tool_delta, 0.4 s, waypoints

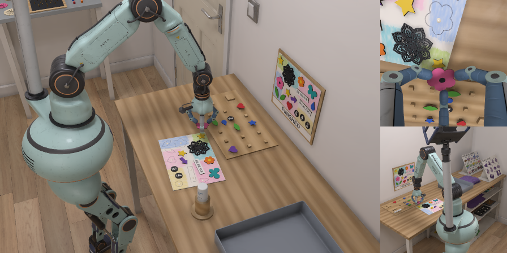R 41 1118 1316, 1 100 1, 4 -1 100, 45, tips 0 -31 133, 26 15 133, -26 15 133. Base. Camera 1968, -1 65 76, 100 1 0

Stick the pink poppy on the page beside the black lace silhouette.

R576452516501501500486t500503499i497497498m503497498 B500500500
